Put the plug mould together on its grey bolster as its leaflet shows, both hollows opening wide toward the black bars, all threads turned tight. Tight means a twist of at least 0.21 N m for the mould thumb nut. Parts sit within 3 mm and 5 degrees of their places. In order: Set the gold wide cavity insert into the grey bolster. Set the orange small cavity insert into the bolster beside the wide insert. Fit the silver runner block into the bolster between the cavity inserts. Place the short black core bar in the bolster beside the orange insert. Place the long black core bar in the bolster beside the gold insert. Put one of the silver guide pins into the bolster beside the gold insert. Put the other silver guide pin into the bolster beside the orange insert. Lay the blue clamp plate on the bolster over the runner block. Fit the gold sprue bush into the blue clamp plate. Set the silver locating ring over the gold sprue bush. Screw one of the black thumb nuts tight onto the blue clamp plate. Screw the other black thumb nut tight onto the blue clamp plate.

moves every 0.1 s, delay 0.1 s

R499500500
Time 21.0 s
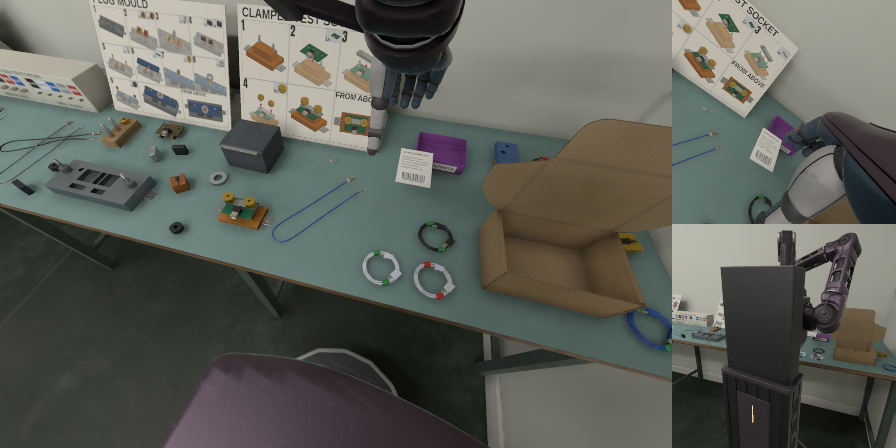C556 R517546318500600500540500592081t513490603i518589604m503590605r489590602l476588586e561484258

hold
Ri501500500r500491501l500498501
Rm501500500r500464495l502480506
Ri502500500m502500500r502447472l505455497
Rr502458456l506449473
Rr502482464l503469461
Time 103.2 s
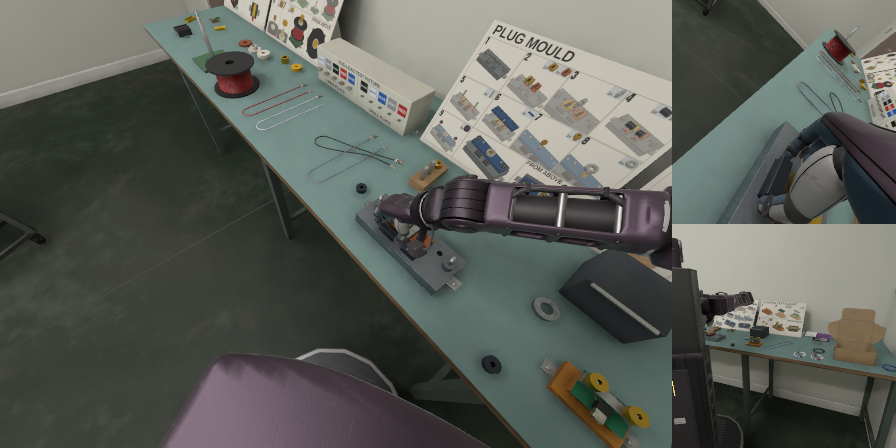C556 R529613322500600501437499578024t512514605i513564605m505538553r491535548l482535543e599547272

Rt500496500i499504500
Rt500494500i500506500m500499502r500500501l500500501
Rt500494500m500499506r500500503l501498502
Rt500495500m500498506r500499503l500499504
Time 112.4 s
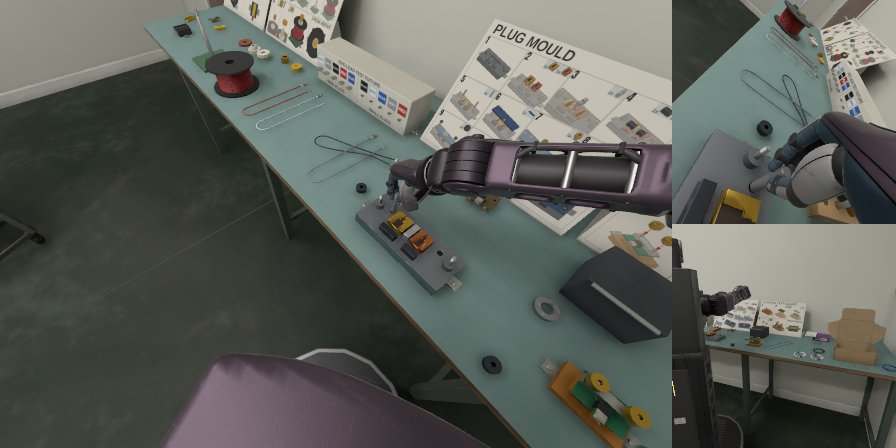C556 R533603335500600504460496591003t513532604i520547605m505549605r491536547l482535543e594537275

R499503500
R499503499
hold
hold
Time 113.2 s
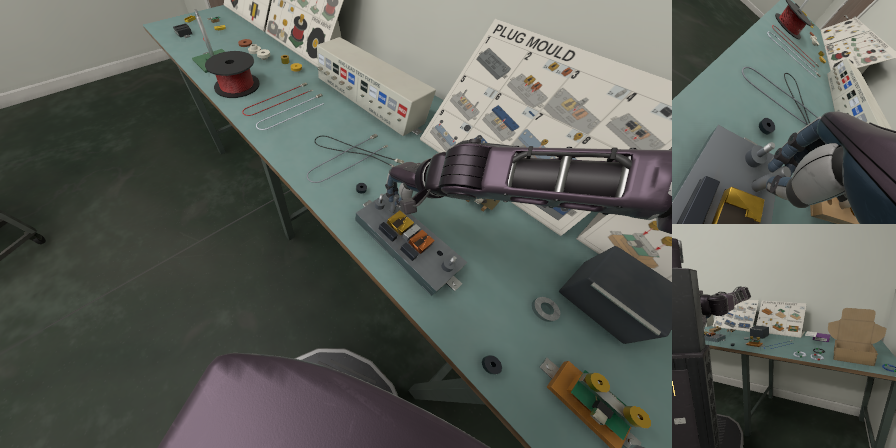C556 R533606335500600504460496591003t513532604i520547605m505549605r491536547l482535543e594539276

R499511499
R499509500
R499505500
R499502499
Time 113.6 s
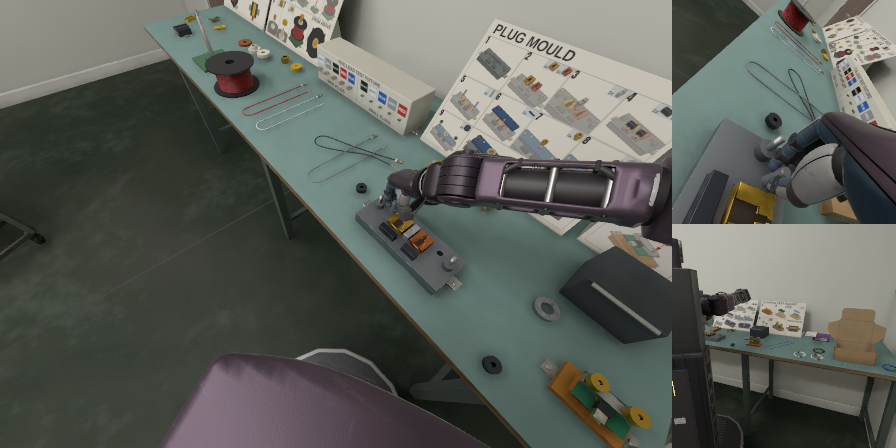C556 R533610335500600504460496591003t513532604i520547605m505549605r491536547l482535543e594542276

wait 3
Rt500507498i499496499m500496498
R499499500t501500500i500499500m500499500
Rt500498500i500502500m500502500
Rt500496500i500504500m500504500
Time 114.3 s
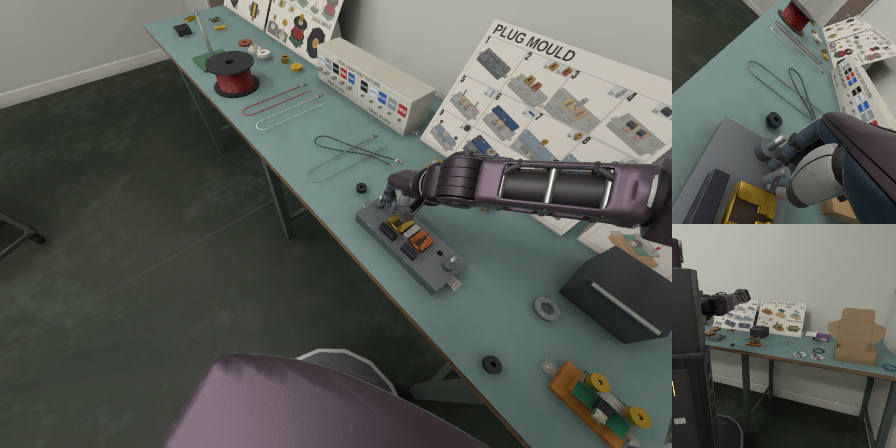C556 R533610335500600504460496591006t513531605i520549606m505550606r491536547l482535543e594542276

Rt500492500i500508500m500507500r500500501l500500501
Rt500491500i500507499m500507500r501497503l501498502
Rt500491500i500504499m501502500r500499505l500498504
Rt499491501r500499503l500499503
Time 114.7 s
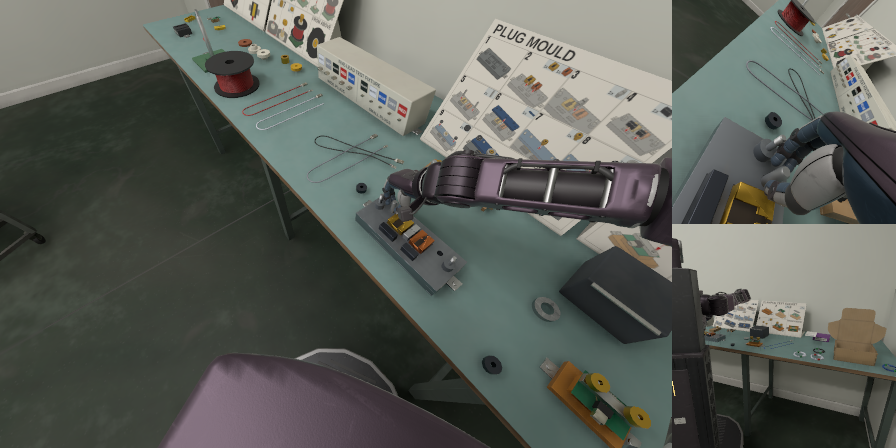C556 R533610336500600504460496591017t513527603i520555605m505557605r492534550l482533545e594542276

Rt499491501r500500502
Rt499492501r500500502l501500501
Ri500500501l501500501
R499501499r500500502l500500501
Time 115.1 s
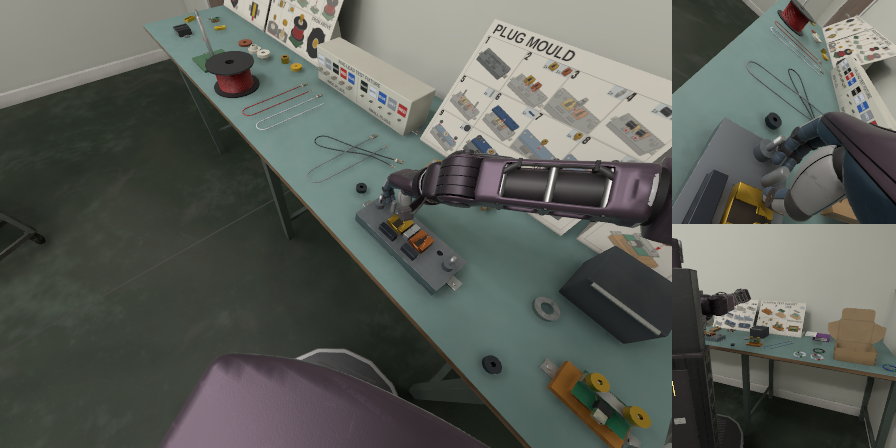C556 R533609336500600504460496591023t512521604i520556606m506556605r492534553l482533548e594542276

Rt500496501r500500502l500500501
R499499499t500494501i500502500m500502500l500500501
R499494499i501503500l500500501e499492500
R499486500r500500501l500500501
R500476502t500502500
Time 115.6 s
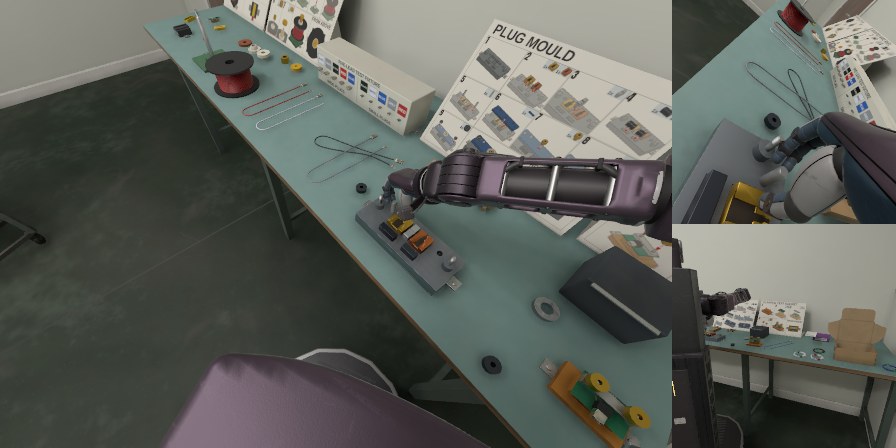C556 R533607335500600504460496591030t512515605i520559606m506558605r492534555l482533549e594540276

R504472506t500504500i500500499l501500501
R512475514t500505500
R520483524499500500500i499499500
R528492532498500500500
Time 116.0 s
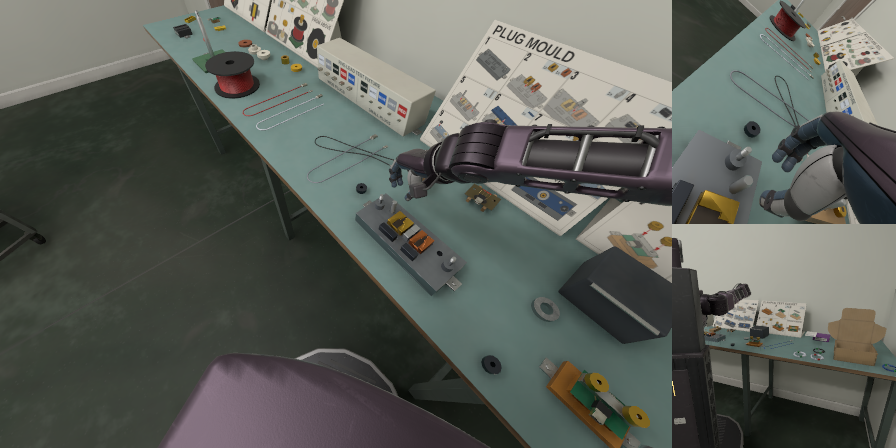C556 R538598341500600504460497591025t512520605i520559605m506558605r492534556l482533550e594533275

R532497537
R534500539499500500500
R534500539499500499500
R532500536499500499500
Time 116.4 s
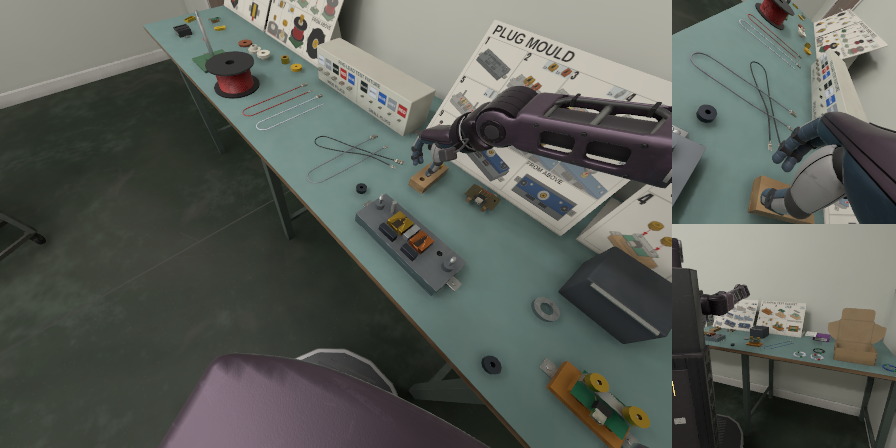C556 R552597357500600501460499592025t512521605i520558606m506558605r492534556l482533550e592538278

R527500530499500499500
R518500521
R511500513500500500500
hold
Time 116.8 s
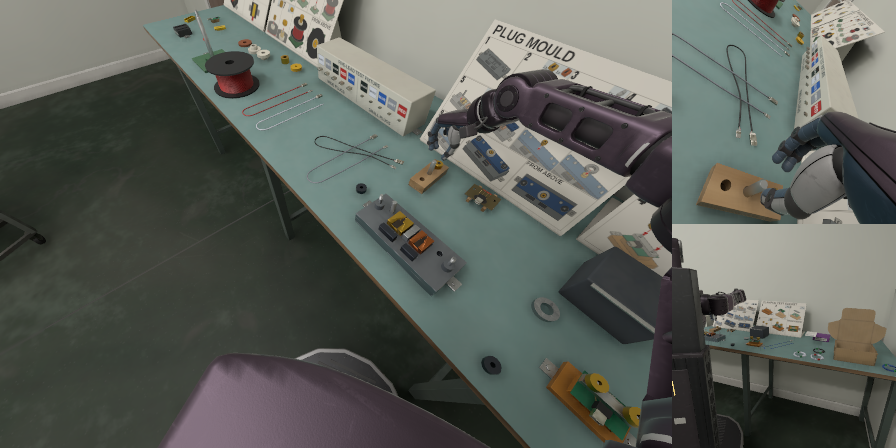C556 R561598366500600500460500591025t512521605i520558606m506558605r492534556l482533550e588544282

R501500501
hold
hold
R498504500
R498509500
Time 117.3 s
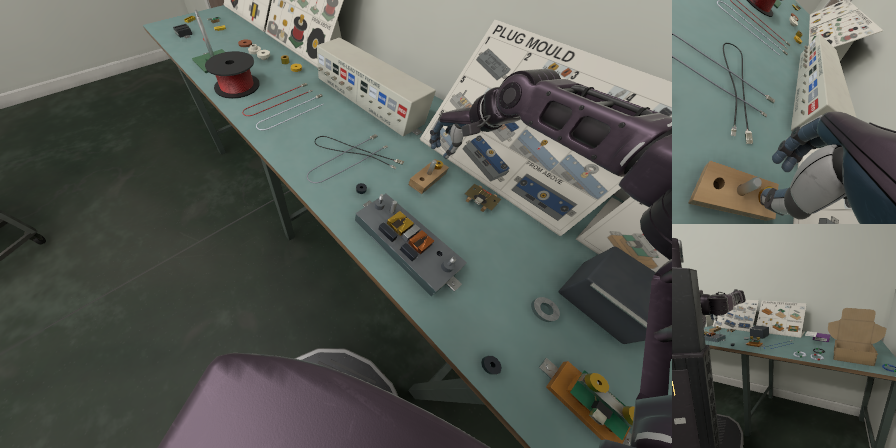C556 R562598367500600500460500591025t512521605i520558606m506558605r492534556l482533550e587545282

R498516499e498504502
R498521499e498506501
R498520499e498509502
R499517500e499511502
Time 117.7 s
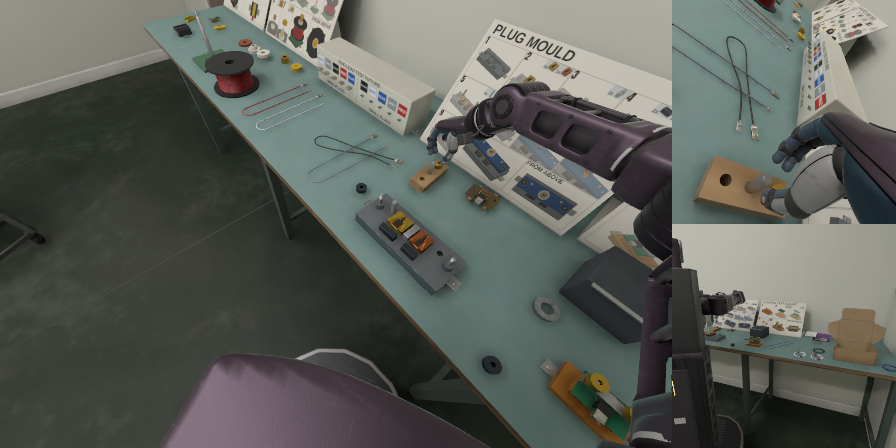C556 R561605367500600500460500591025t512521605i520558606m506558605r492534556l482533550e587547283

R499512500e499507501
R499507499e499504501
R499503499e500503500
Re500502500
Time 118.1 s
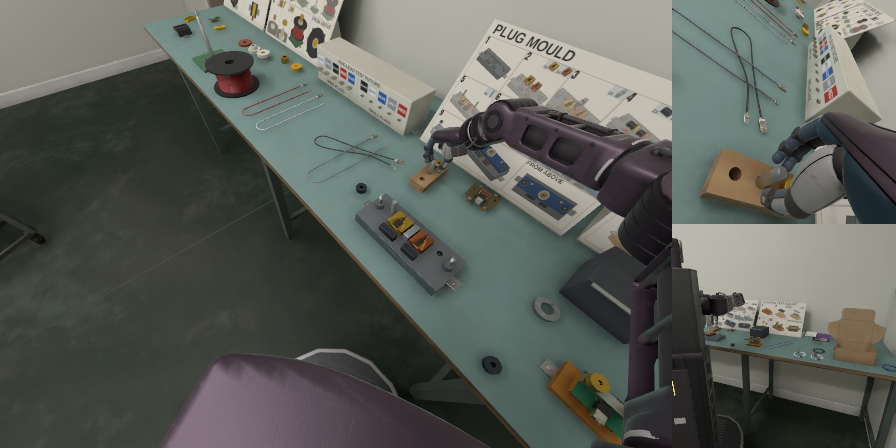C556 R561609367500600500460500591025t512521605i520558606m506558605r492534556l482533550e586549283

hold
hold
hold
Rt500506500i500494500m500495500
hold
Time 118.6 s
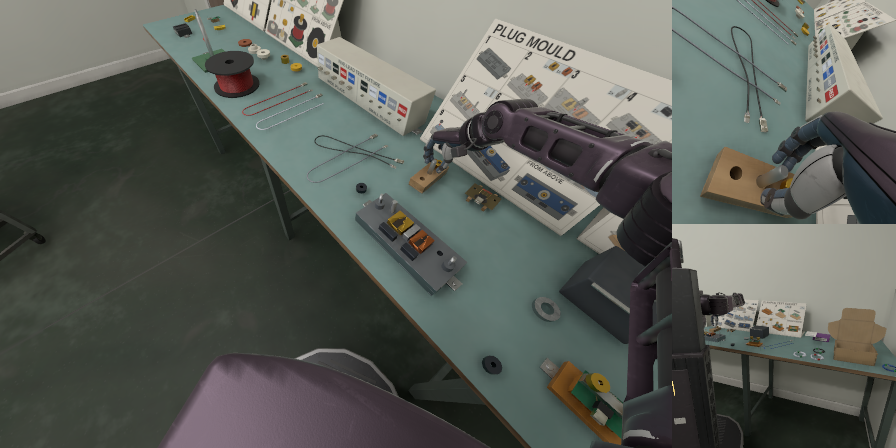C556 R561609367500600500460500591024t512521605i520558606m506558605r492534556l482533550e586549283

Rt500506500i500494500m500495500
Rt500506500i500494500m500494500
Rt500506500i500494500m500495500
Rt500506500i500493500m500494500
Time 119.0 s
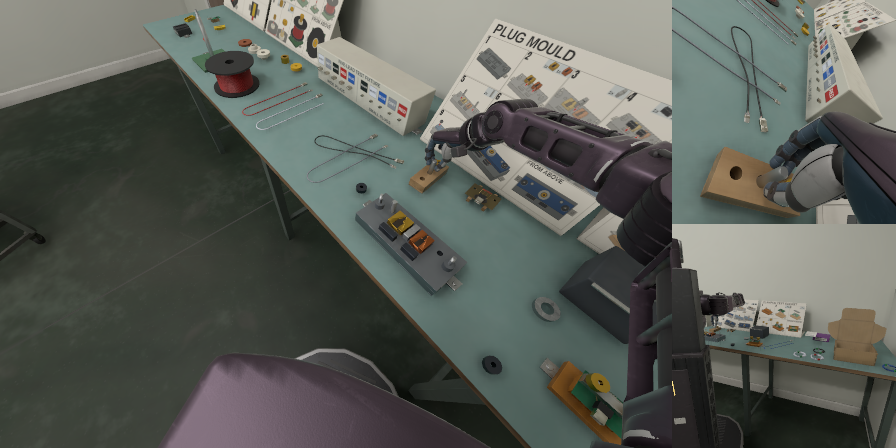C556 R561609367500600500460500591009t512529605i520550606m506550606r492534556l482533550e586549283

Rt500501499i500498499
Rt501507497i499496498m499497498
Rt502514495i499494497m499495497r500500498l500500498
hold
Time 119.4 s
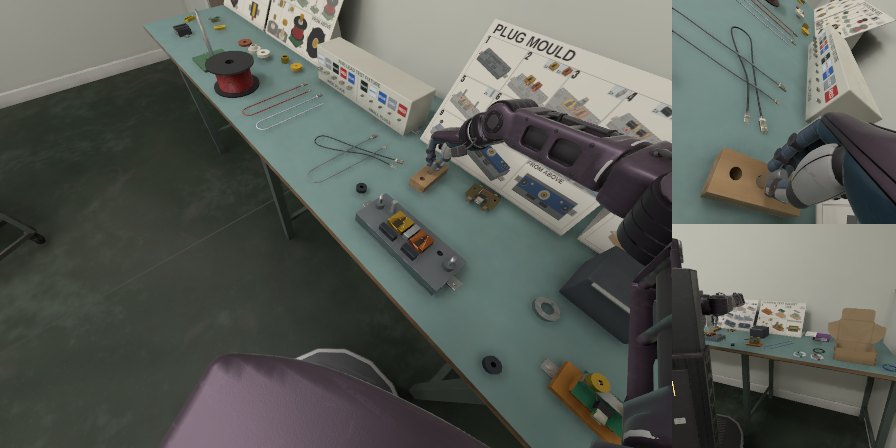C556 R561609367500600500460500591005t512530605i520547606m505548605r492534555l482533550e586549283

R498497499t501512496r500500497
R498494499l501500498
R499488499500500499500r500500498
R499480497r500500498l500500498
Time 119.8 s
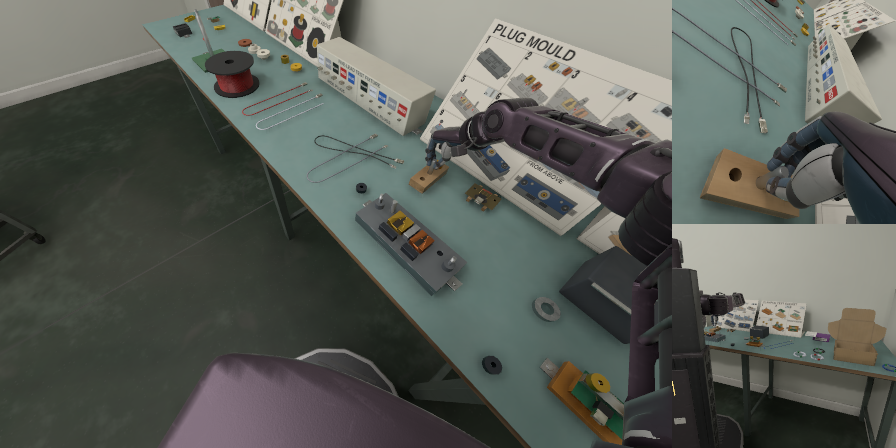C556 R561608367500600500460500592003t512531604i521547606m505548605r492534552l483533547e587548283

R498474490500498500500
R496472479500495500500i498493498r500500498l500500498
R495475466500491500500t502512496i498492497m500494497r500500498
R494481455500488500500t502513495r500500498l500501498
